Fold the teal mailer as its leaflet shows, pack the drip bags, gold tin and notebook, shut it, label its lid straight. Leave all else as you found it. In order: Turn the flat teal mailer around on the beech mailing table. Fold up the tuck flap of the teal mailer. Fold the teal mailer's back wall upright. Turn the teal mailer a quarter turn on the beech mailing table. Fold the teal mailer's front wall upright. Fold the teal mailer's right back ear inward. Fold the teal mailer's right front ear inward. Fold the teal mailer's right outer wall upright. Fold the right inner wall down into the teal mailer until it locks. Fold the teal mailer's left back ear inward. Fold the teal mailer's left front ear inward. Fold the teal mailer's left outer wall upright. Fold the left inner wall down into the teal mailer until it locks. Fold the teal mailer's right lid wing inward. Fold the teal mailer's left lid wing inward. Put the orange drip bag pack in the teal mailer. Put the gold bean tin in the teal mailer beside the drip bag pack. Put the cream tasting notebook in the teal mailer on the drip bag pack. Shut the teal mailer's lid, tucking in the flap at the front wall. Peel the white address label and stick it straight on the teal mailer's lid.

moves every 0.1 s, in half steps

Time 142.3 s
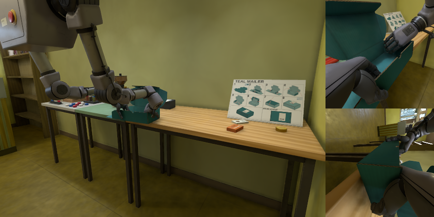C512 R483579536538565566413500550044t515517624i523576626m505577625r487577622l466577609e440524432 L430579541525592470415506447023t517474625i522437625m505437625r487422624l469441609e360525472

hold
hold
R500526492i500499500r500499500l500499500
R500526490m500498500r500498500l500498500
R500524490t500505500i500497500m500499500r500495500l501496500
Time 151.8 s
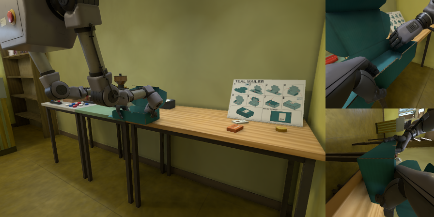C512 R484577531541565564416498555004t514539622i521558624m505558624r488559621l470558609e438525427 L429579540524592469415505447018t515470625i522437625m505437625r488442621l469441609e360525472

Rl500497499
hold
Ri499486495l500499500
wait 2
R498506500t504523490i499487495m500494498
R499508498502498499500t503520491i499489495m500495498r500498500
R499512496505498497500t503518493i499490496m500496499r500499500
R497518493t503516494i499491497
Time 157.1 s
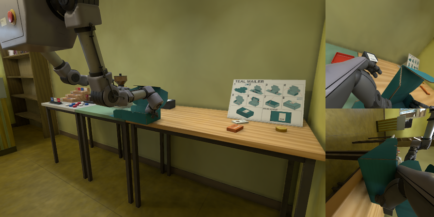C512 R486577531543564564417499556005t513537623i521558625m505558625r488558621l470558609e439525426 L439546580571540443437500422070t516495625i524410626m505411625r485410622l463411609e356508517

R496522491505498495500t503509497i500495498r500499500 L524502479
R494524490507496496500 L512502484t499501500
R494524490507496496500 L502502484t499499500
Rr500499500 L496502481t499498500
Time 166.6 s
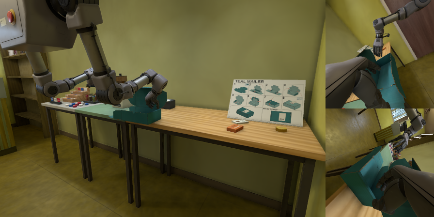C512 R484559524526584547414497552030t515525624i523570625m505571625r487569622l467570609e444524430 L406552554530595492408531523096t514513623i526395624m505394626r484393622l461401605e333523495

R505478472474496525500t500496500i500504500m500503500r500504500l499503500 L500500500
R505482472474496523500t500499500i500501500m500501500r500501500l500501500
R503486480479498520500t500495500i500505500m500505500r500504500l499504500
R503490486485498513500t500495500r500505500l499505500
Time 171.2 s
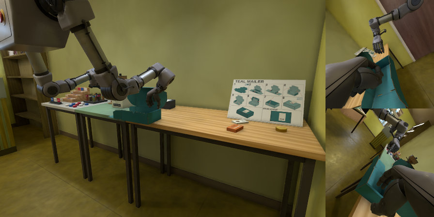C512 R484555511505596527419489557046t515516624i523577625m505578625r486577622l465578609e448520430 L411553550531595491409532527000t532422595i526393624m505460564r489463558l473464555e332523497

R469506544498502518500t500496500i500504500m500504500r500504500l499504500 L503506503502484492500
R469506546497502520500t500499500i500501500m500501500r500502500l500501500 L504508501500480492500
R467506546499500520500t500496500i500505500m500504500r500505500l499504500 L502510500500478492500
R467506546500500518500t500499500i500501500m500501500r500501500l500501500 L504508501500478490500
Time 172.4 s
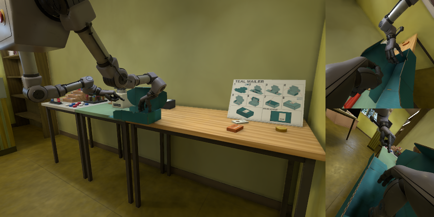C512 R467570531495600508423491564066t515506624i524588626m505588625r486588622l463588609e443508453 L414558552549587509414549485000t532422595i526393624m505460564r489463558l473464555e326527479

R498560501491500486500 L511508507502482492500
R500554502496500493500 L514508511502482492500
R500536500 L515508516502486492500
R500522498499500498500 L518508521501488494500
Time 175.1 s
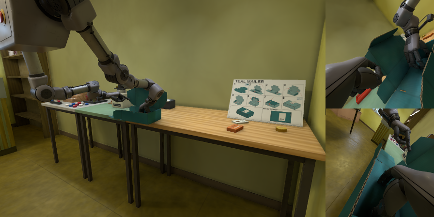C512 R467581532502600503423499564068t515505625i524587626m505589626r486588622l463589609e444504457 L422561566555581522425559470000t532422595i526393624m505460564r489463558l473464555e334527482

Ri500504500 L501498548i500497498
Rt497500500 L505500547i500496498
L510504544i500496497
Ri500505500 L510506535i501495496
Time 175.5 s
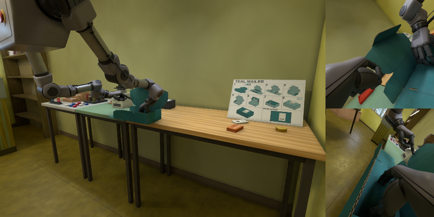C512 R467581532502600503423499564068t515506625i524587626m505589626r486588622l463589609e444504457 L424561576555581522425559470000t532422595i526394624m505460564r489463558l473464555e337525491

Rm500499500 L508506527
L505504515i501496496
Rt496499499 Li500496496
Ri500505499 L495500495
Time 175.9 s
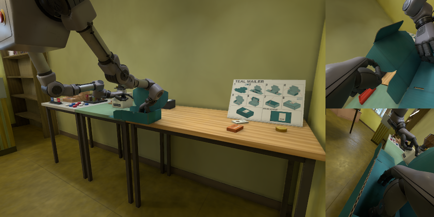C512 R467581532502600503423499564068t515506624i524587626m505589626r486588622l463589609e444504457 L425562580555581522425559470000t532422595i527390620m505460564r489463558l473464555e340524495

L491498486i501496497
Rm500499500 L483500475500502502500i500499499
Rt498500500 L475498467497504503500
R495526488t499500500m500498500 L463500466497510505500i500499501
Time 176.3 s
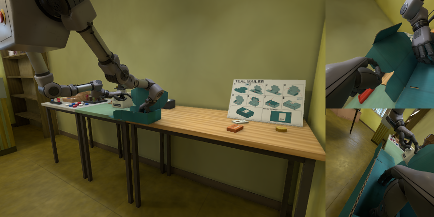C512 R467581532502600503423499564069t514505624i524588625m505589625r486588622l463589609e444504457 L422561576554582521424558471000t532422595i527387618m505460564r489463558l473464555e336525492

L453504474498518510500i500499502
Rt499500501 L451510488496522516500i500500502
L450516503495526519500i500504503
Rt500501501i500505501 L455526518495528521500
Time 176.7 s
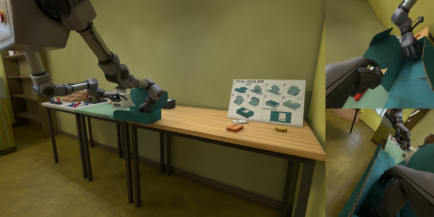C512 R467581532502600503423500564068t514505624i524588625m505589625r486588622l463589609e444504457 L413563573548587511415549482000t532422595i527387620m505460564r489463558l473464555e328523496

L458536531496528524500
Rm500498501 L466542539496526526500
Rm500500501 L469542542496522526500
Rt501499500m500501500 L477538538499518522500
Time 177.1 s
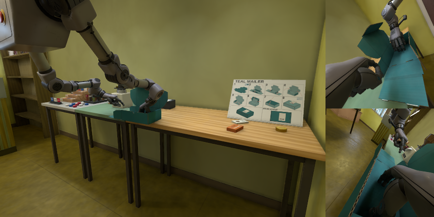C512 R467581532502600503423500564067t514506625i524588626m505587625r486588622l463589609e444504457 L405571580533594501406533497000t532422595i526390621m505460564r489463558l473464555e333517510

L481528526500514516500
L489518514500508510500
Rm500501500 L493508504
hold
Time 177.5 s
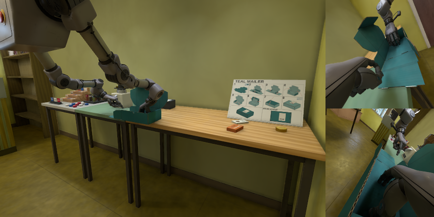C512 R467581532502600503423499564067t514506624i524588626m505588625r486588622l463589609e444504457 L402575584526597499404526504000t532422595i526390621m505460564r489463558l473464555e339513516

Rt501499500
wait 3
Rt502498500
L497502497
hold
hold
L496502499
hold
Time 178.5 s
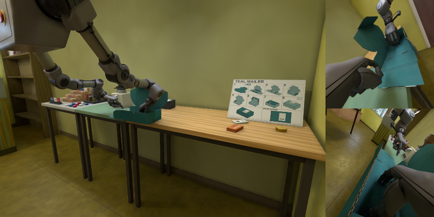C512 R467581532502600503423499563068t514506624i524588626m505588625r486588622l463589609e445504457 L402576584526597499404526504000t532422595i526390621m505460564r489463558l473464555e339513516

L502504500500494502500
Rt502498500 L511508505500488502500
L526512512500480502500
L536512523499474504500
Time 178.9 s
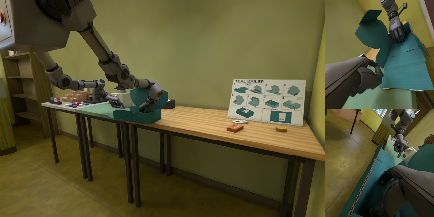C512 R467581532502600503423499563068t514506624i524588626m505588625r486588622l463589609e445504457 L406577587525597501403525493000t532422595i526390621m505460564r489463558l473464555e341513515

Rt503498500i500505499 L549512528499472504500
L555510529501476504500
Rt503498501 L552510516
L547508501
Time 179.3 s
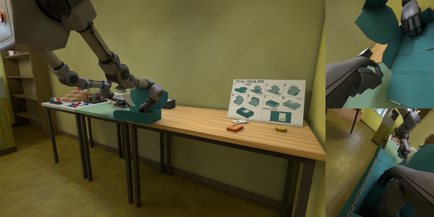C512 R467581532502600503423500563068t515506624i524588625m505588625r486588622l463589609e444504457 L417579591522597504405523481000t532422595i526390621m505460564r489463558l473464555e353510517

L530508485500510500500
L510508474500522500500
Ri500504501 L488506464500526498500
Rm500500501 L474504453501526496500
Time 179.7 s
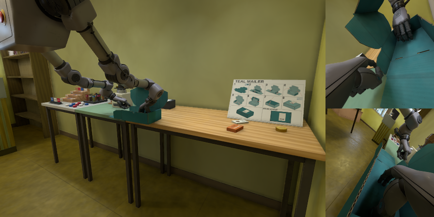C512 R467581532503600503423500563068t515506625i524588625m505588625r486588622l463589609e444504457 L419580586524597501403524495000t532422595i526390621m505460564r489463558l473464555e356508519

L471506440500520492500
Rt502497500i500502501 L481506432498512489500
Rt501503500i500497500m500499500 L500508424500500492500
Rt501510500i500494500m500497500 L520508425499488494500
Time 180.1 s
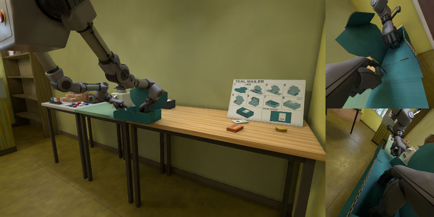C512 R467581532502600503423500563067t515505625i524587626m505587625r486588622l463589609e445504457 L418581572529596501404529499000t532422595i526390622m505460564r489463558l473464555e347517507

Rt501516499i499492499m500496499 L537510429499478498500
Rt501515499i499492500 L549510440498474500500
Rt501513500i500494501m500498500 L558510456500472500500i500500499
Rt501509500i500495501 L558512471500474502500
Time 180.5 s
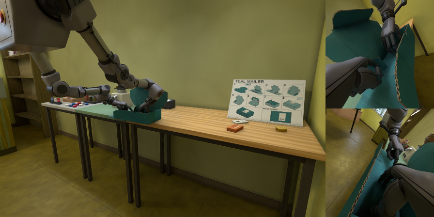C512 R467581532502600503423500564062t514509624i524588625m505584625r486588622l463589609e444504457 L428583561530595505406530481000t532422595i526391622m505460564r489463558l473464555e350524491

Rt501505500i500496500m500502500 L549510485500480502500
Rt501502500i500497500m500502500 L534508496501488502500
Rt500499500i500498500m500502500 L515506499502494500500i500499500
Rt500499500 L503504497500498500500
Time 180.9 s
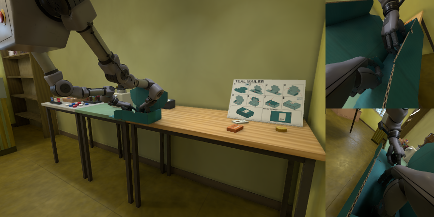C512 R468581533503600503423500564062t515510624i524588625m505586625r486588622l463589609e444504457 L435584561528596508408530474000t532422595i526391621m505460564r489463558l473464555e357523487

Rt500499500m500502500 L497502497
Rt500498500 Li500499500
Ri500500501
Li500498499
Li500497499
Rt500498500
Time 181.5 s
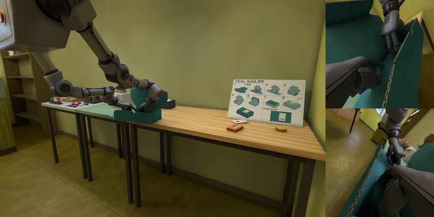C512 R467581533502600503423500564063t515509624i524587625m505588625r486588622l463589609e444504457 L435584561528596508408529474000t532422595i526391621m505460564r489463558l473464555e357523486

hold
hold
L486502497500504500500
L473502500500508500500
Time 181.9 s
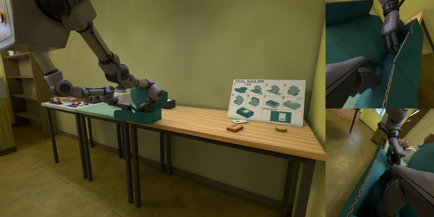C512 R467581533502600503423500564063t515509624i524587625m505588625r486588622l463589609e444504457 L434584561528596508408529475000t532422595i526389621m505460564r489463558l473464555e357523487

L454502503500514500500
L438502508500520498500
L424498507499520498500
L415492504499516496500i500501500
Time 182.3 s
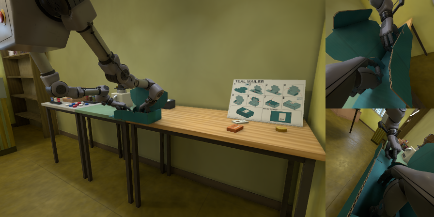C512 R467581533502600503423499564064t515509624i524587625m505588625r486588622l463589609e444504457 L422583562530595505406530486000t532422595i527389621m505460564r489463558l473464555e346524491

L408490488499506496500
L397490475499498496500
L396494463499492498500
L399494458500488498500
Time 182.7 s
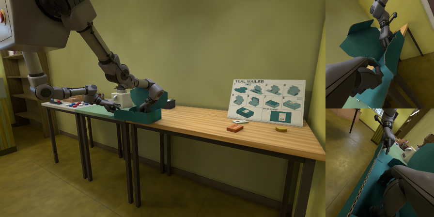C512 R467581533502600503423499564064t515509624i524587625m505588625r486588622l463589609e444504457 L403581559533594505406533487000t532422595i526390621m505460564r489463558l473464555e326526487

L410496446500486498500
L428498442499486498500
L455502438499490498500
L477504439500492500500
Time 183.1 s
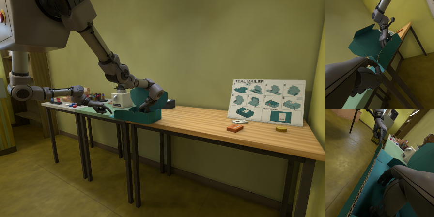C512 R467581533502600504423499564064t515508624i524587625m505588625r486588622l463589609e444504457 L388580548533594508408534479000t532422595i526390621m505460564r489463558l473464555e307524475

L508508450500494500500
L524510467
L533508489
L533506510500504500500
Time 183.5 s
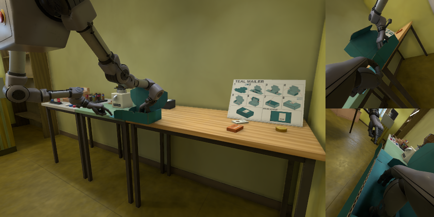C512 R467581533502600504423499564064t515509624i524587625m505588625r486588622l463589609e444504457 L392581541533594509409534476000t532422595i526390621m505460564r489463558l473464555e312525467

L531504532500510500500
L532502547500514502500
L539500552499520504500
L546498550498526508500i500500501
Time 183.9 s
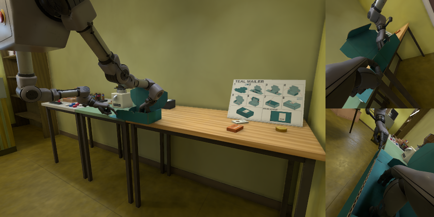C512 R467581533502600504423499564064t515509624i524587625m505588625r486588622l463589609e444504457 L400582550533594505407533485000t532422595i526390621m505460564r489463558l473464555e321527478

L552496541500530510500
L553496529499532512500i500499500
L554498515499534512500
L550500504501534513500
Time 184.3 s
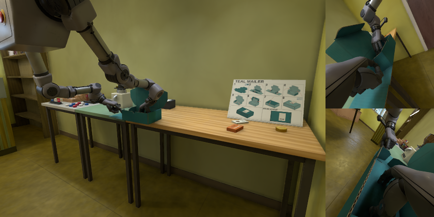C512 R467581533502600504423499564064t515509624i524587625m505588625r486588622l463589609e444504457 L411581557526597498404526507000t532422595i526392622m505460564r489463558l473464555e337524493

L549502493503536513500i500498499
L545502484503536515500i500497499
L539502474503534513500
L530504468502528511500
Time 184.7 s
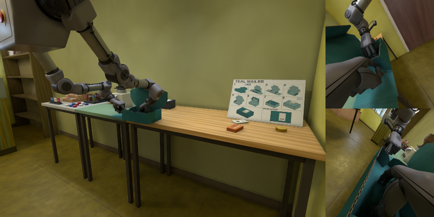C512 R467581533502600503423499564064t515509624i524587625m505588625r486588622l463589609e444504457 L420581555516599495407517533000t532422595i526390622m505460564r489463558l473464555e353520499

L520504468502522509500i500498499
L512504474503516507500
L504504482
L498502491500502502500
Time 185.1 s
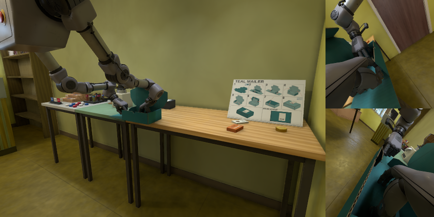C512 R467581533502600503423499564064t515509624i524587625m505588625r486588622l463589609e444504457 L424581550511599495411512544000t532422595i527389621m505460564r489463558l473464555e359519498

L497502495
hold
hold
Li500501500
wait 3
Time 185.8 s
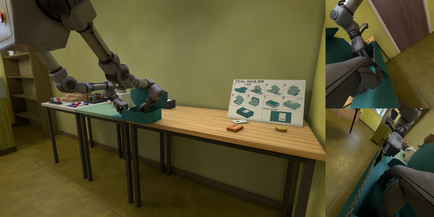C512 R467581533502600503423499564064t515509624i524587625m505588625r486588622l463589609e444504457 L424581550511599495411512544000t532422595i526390621m505460564r489463558l473464555e359519498

hold
hold
L497504495
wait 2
L497502495
Li500500501
hold
L493504503499496498500
L487506511499490496500i500499500
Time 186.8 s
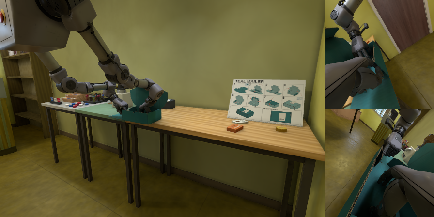C512 R467581533502600503423499564063t515509624i524587625m505588625r486588622l463589609e444504457 L424581550512599494411513543000t532422595i526390622m505460564r489463558l473464555e358519499

L477508519497482495500i500501500
L470508522497476493500
L458508521496472489500
L449506515497470485500i500499499
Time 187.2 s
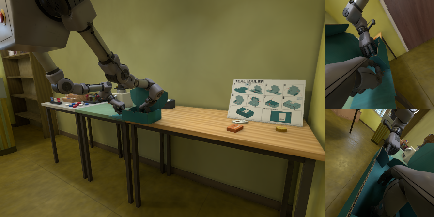C512 R467581533502600503423499564064t515509624i524587625m505588625r486588622l463589609e444504457 L418583555518598495406519528000t532422595i526391622m505460564r489463558l473464555e350521499

L435504505496470483500
L425500495497474479500
L421498485498476475500
L421498479498478473500
